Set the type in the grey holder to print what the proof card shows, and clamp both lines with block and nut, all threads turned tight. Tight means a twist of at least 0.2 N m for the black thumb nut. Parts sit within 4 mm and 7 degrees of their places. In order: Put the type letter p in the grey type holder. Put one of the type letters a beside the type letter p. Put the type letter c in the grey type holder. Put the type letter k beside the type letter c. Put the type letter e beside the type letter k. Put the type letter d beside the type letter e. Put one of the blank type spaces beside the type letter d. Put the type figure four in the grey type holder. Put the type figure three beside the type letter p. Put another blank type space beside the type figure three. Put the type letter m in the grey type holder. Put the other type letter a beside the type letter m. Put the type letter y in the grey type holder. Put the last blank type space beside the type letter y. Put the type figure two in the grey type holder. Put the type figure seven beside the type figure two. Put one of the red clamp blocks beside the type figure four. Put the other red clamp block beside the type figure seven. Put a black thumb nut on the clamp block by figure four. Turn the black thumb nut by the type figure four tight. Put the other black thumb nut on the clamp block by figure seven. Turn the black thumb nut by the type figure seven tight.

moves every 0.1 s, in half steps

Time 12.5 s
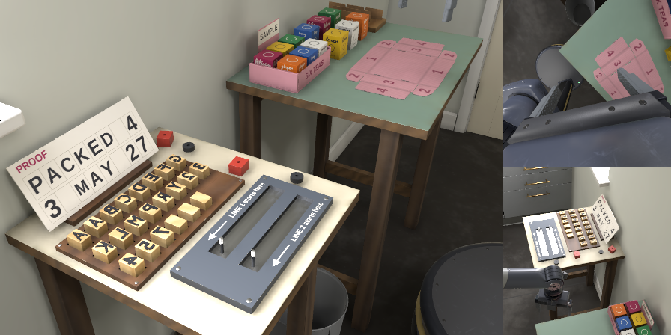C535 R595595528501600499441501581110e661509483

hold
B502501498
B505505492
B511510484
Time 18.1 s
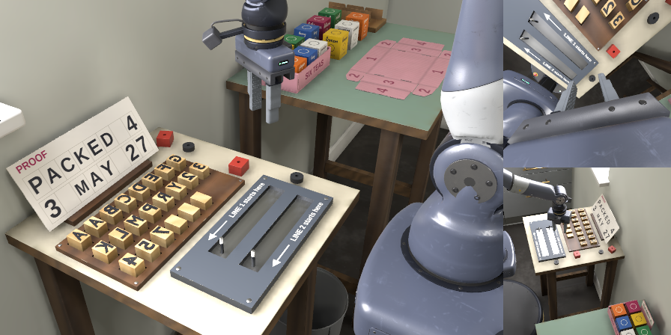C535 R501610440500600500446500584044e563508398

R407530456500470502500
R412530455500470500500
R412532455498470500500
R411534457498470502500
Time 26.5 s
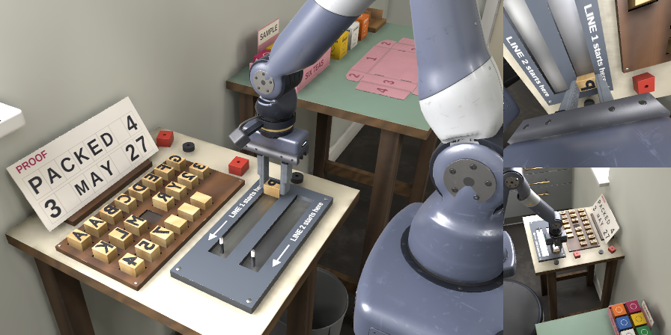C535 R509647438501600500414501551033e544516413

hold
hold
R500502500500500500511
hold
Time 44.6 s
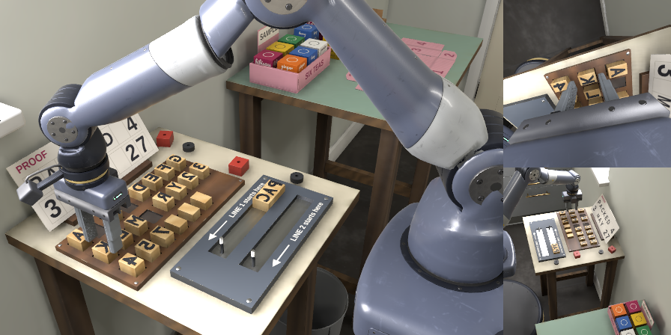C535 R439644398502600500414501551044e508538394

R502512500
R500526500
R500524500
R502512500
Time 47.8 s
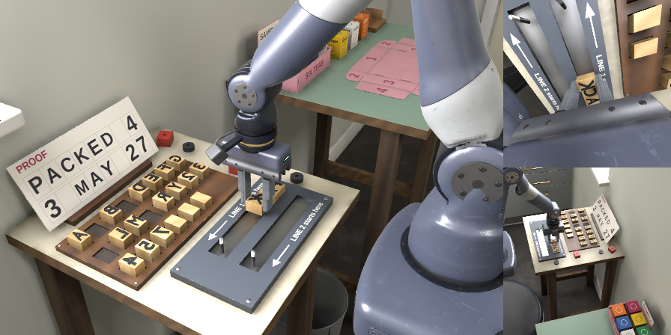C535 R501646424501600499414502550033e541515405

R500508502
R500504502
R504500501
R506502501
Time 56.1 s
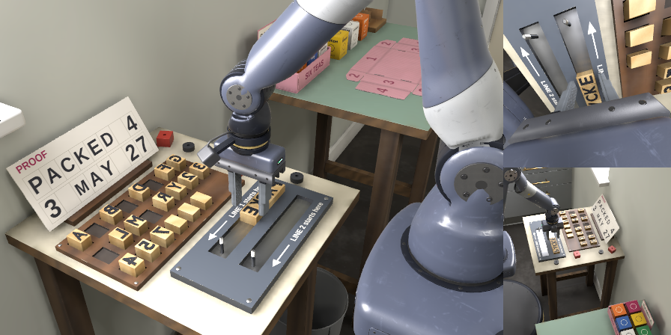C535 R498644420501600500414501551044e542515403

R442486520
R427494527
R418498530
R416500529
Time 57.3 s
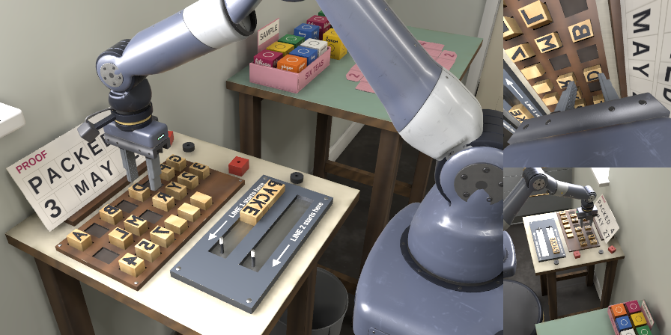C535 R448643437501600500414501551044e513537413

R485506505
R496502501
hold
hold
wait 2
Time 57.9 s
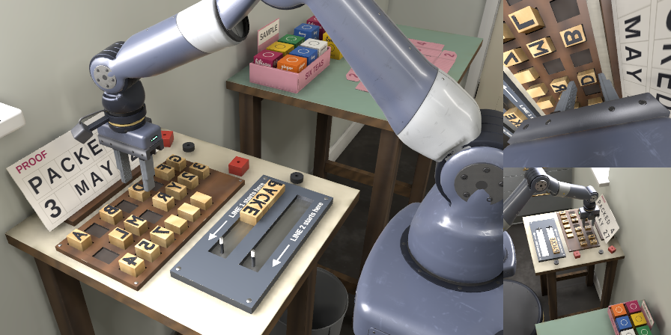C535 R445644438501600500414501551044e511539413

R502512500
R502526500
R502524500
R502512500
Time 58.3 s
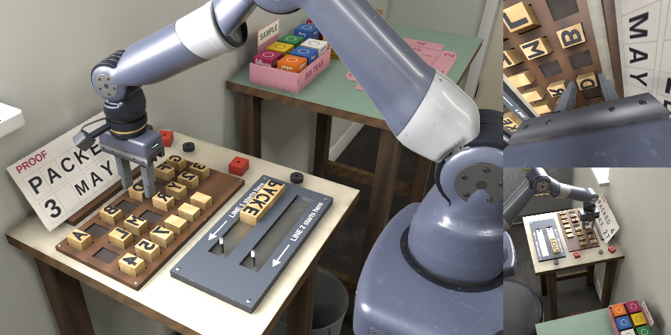C535 R445648438501600500414501551044e510540414

R502504500
hold
hold
R502498500500500500481
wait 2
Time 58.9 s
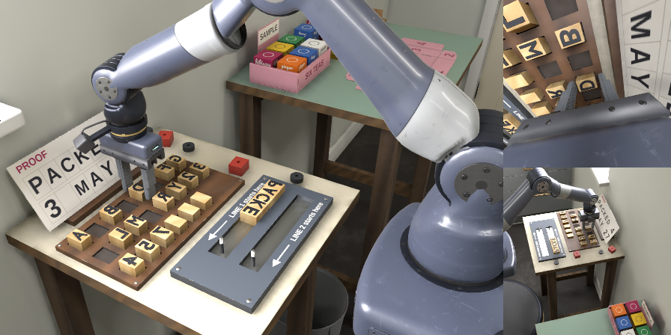C535 R445649438501600500414501551044e510541414

hold
hold
hold
hold
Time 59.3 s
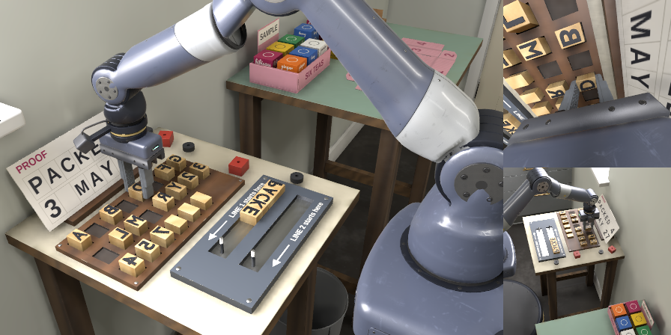C535 R445649438501600500414501551033e510541414

hold
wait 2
R502472498
R507452497
R529456488
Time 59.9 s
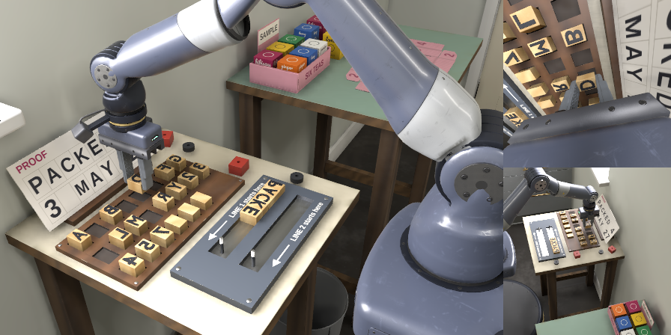C535 R446643437501600500414501551033e512538413

R554474477
R577486465
R591494458
R596498453
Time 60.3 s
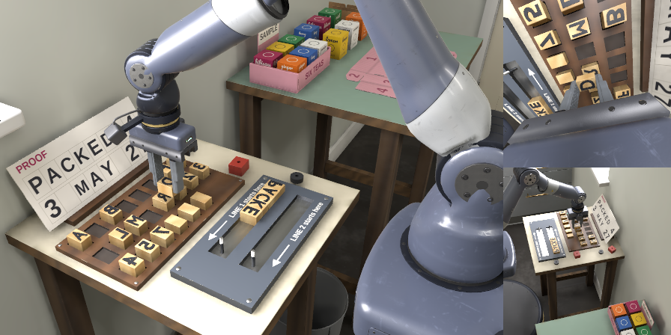C535 R464640429501600500414500551033e522527409

R596498453
R597500455
R595500457
R586502461
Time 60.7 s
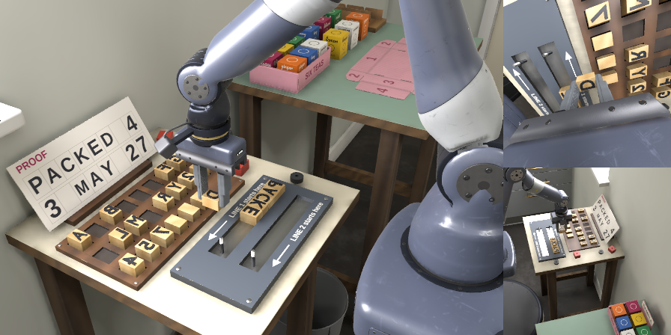C535 R484640419501600500414500551033e535518403

R575504465
R554506475
R536510483
R518520492
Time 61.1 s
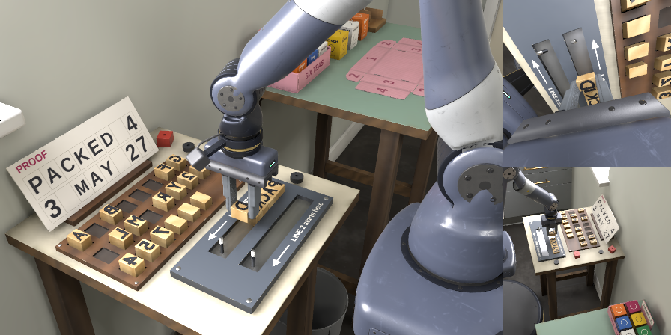C535 R495642414501600500414501551033e542514400

R506526499
R502522502
R502514502
R501508504
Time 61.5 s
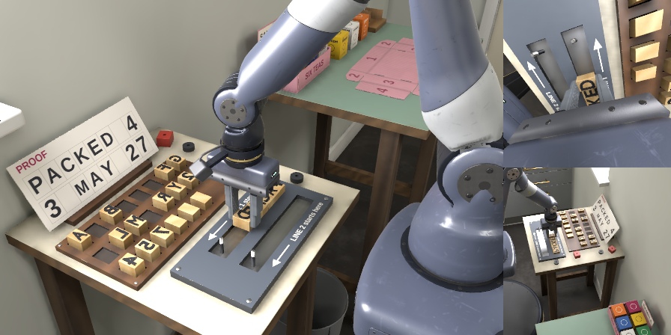C535 R495646415501600500414501551033e538516401

R499504504
R502502500
R506502499
R505506503
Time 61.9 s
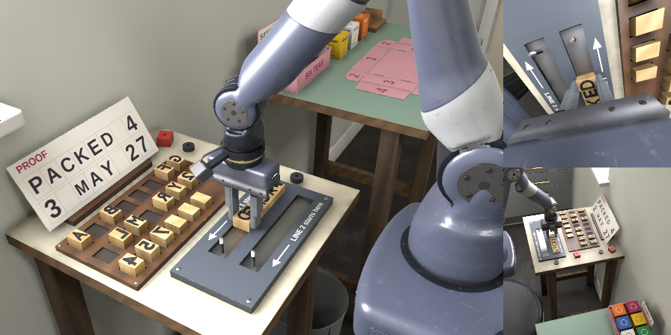C535 R496647415501600500414500551033e538516401

R505510505
R503508503
hold
hold
R502502500500500500511
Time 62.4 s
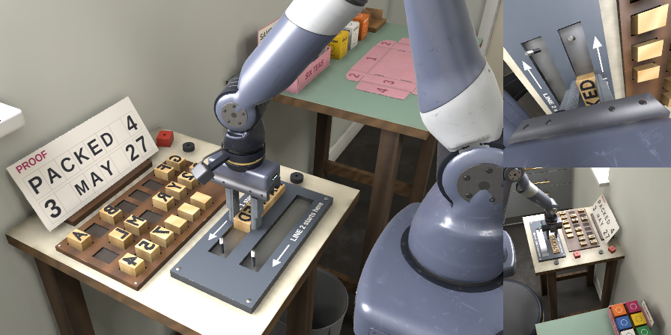C535 R496648415501600500414501551033e537517402

hold
hold
hold
R502486500
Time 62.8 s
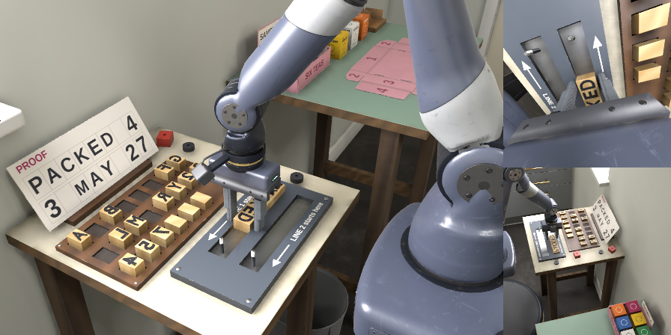C535 R496649415501600500414501551044e536517402

R502464500
R485458501
R457470499
R429486499
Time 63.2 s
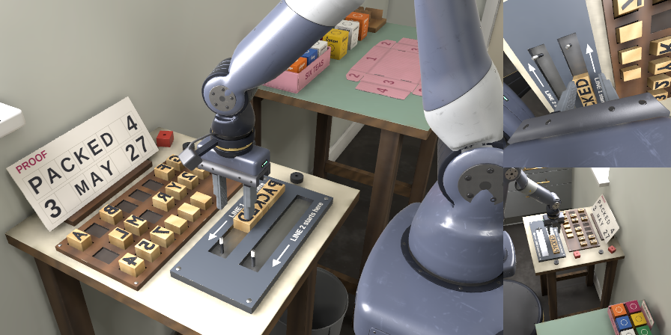C535 R492642415501600500414501551044e540515400

R406494498
R404500498
R415506498
R437510499
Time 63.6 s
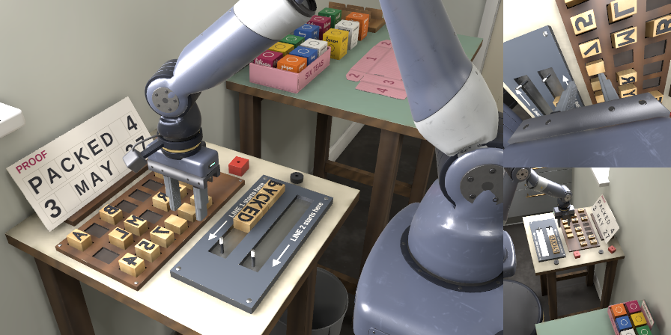C535 R470642415501600500414501551044e528522401

R461510500
R479508502
hold
hold
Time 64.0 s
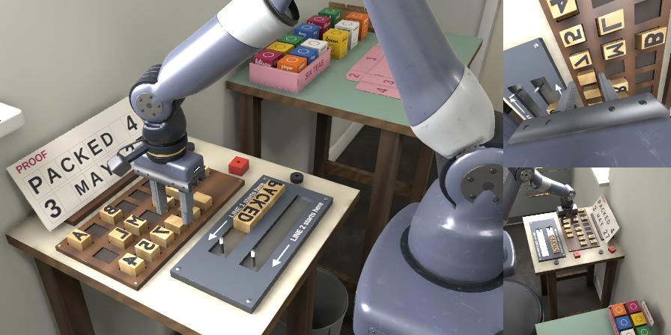C535 R466644415501600500414501551044e523525402

hold
hold
hold
R502512500
R500524498
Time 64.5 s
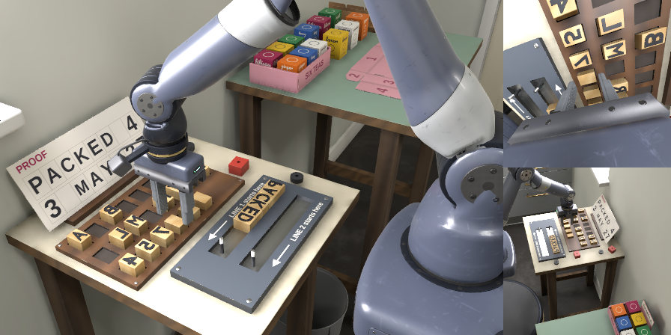C535 R466644415501600500414501551044e523525402

R500522498
R502514500
hold
hold
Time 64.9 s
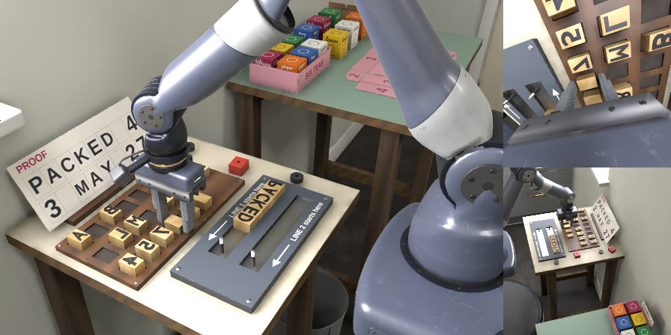C535 R466649415501600500414501551044e521527402

R502498500500500500481
hold
hold
hold
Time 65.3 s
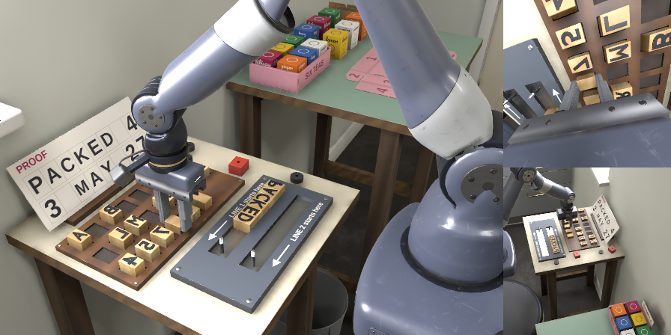C535 R466648415501600500414501551034e521527402

hold
hold
R502474500
R506452499
R526458495
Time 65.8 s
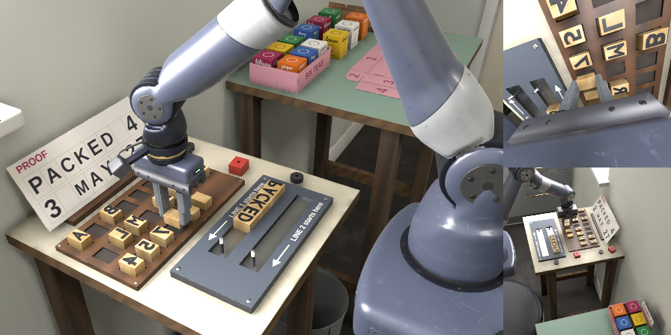C535 R466643415501600500414501551033e524525401

R549476490
R570486486
R585494483
R581502485
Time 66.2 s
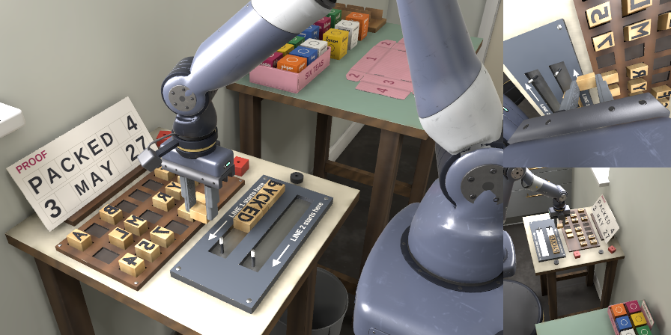C535 R480640412501600500414501551033e534518399

R572506487
R551508490
R532508495
R517518497
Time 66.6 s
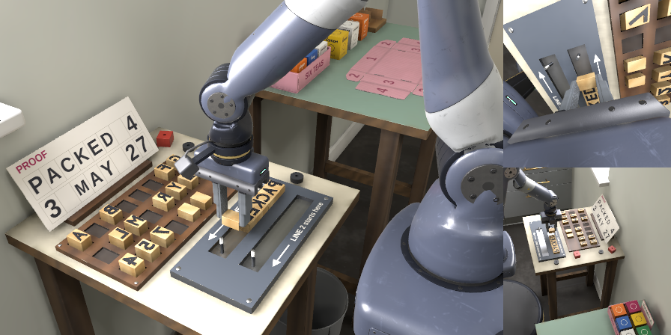C535 R491641410501600500414501551033e540515398

R506526499
R502522502
R501514504
R501508504
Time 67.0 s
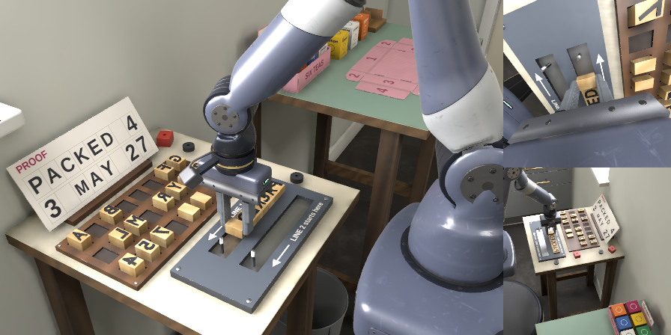C535 R492646410501600500414501551033e537517399

hold
R502502500
R506502499
R506506501
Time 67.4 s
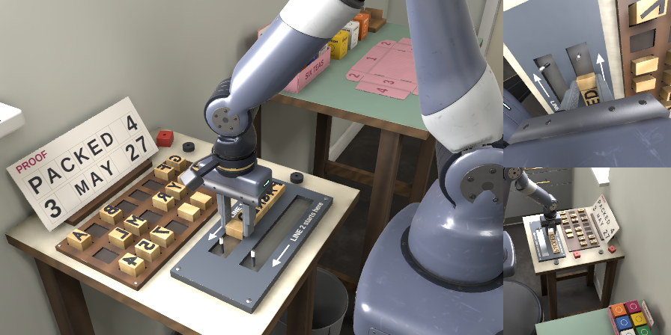C535 R492647410501600500414501551033e536517399

R505510505
hold
R502502500
hold
hold
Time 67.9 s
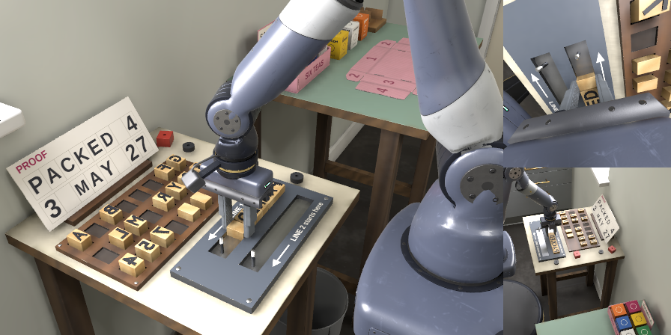C535 R493648410501600500414501551033e535517400

R502502500498500500511
hold
R500502500500500500500
hold
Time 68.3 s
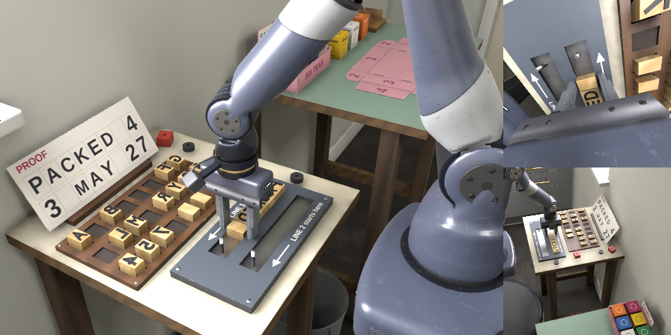C535 R493649410501600500414501551044e535518400

R502482500
R502452500
R489444496
R466464485
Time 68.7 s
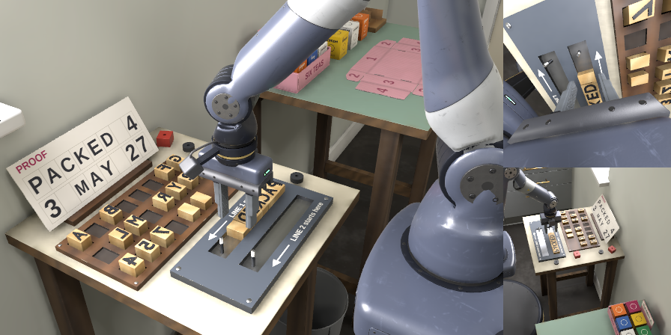C535 R492641410501600500414501551044e541515398

R444486474
R428494464
R419496460
R417498460
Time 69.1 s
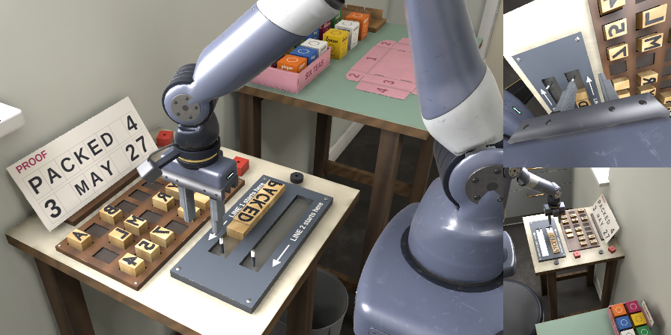C535 R477639403501600500414501551044e533518395

R418500462
R417500460
R424506463
R435514468
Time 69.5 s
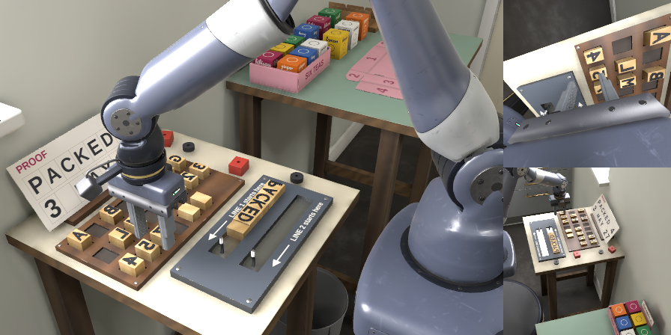C535 R460639395501600500414501551044e522525392

R454518478
R472518486
R489512496
R498504500
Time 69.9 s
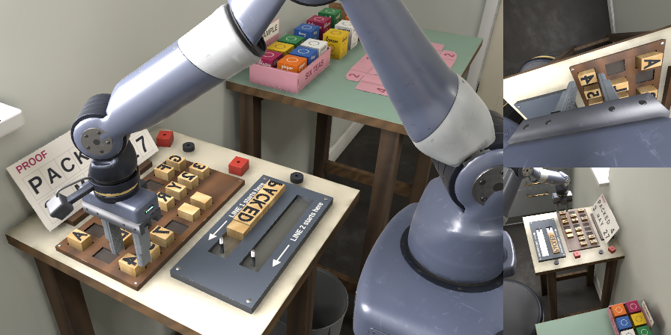C535 R451644390501600500414501551044e515530390

hold
hold
R502498500
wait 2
R502512502
R502524502
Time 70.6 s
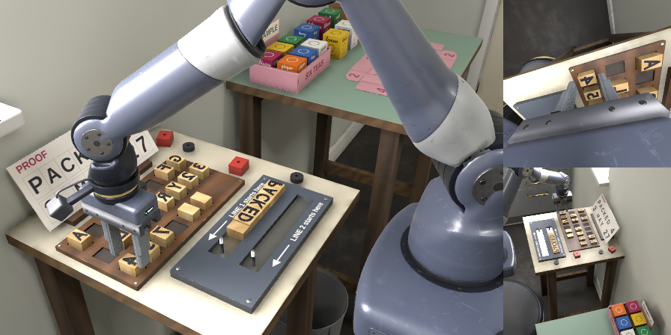C535 R451645390501600500414501551044e515531390

R502522502
R502512500
R502504500
hold
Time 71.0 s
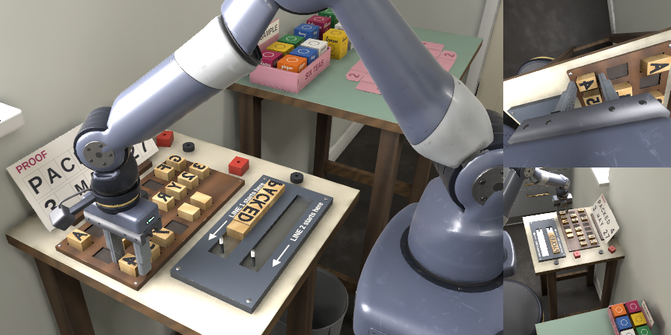C535 R451649390501600500414501551044e513533390

R502498500500500502481
hold
hold
hold
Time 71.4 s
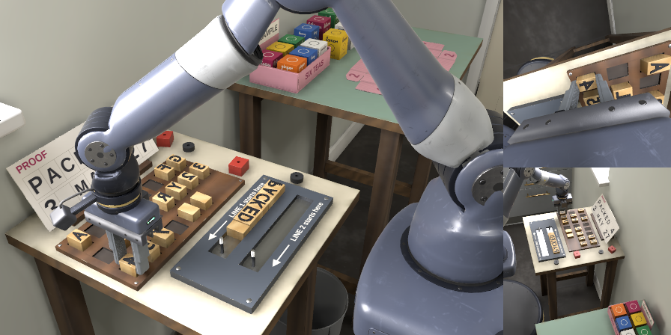C535 R451649390501600500414501551033e513532390

hold
hold
R502464502
R505434503
R529444510
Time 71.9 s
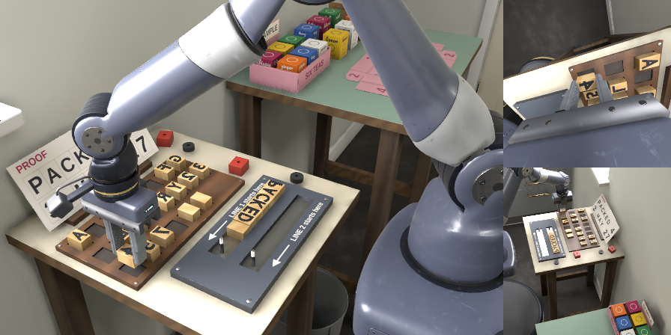C535 R451641391500600500414500551033e517529390

R555470520
R578488529
R593494534
R599498535
